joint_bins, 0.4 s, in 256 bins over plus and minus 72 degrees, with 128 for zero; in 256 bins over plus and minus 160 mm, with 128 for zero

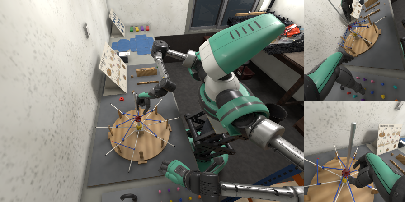R joints 118 25 -93 118 63 -100 144, 495 3 212, 30 30 -91, 70 -72 -1, 17, tips 15 24 124, 15 70 125, 7 44 74, -10 40 66, -22 39 59. L joints 65 113 -52 124 130 -58 -49, 379 348 177, 0 1 -100, -57 82 1, 96, tips 15 12 123, 21 -106 124, 4 -106 125, -12 -107 122, -28 -104 102. Torso joints 173. Base. Camera 494 516 826, -8 -68 -73, -99 14 -2

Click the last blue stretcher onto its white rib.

124 124 124 122 122 132 128 47 128 128 128 128 128 128 128 128 128 128 128 128 128 128 128 128 128 128 128 128 128 129 255 128 128 128 128 128 128 128 128 128 128 128 128 128 128 128 128 128 128 128
